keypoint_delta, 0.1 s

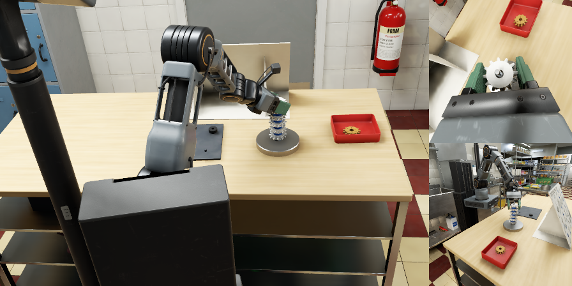R 135 759 1265, 74 57 37, 45 0 -89, 55. Base. Camera 1747, -5 57 82, 100 8 0

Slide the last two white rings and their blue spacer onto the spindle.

R500502500493500514507500487 B500500500
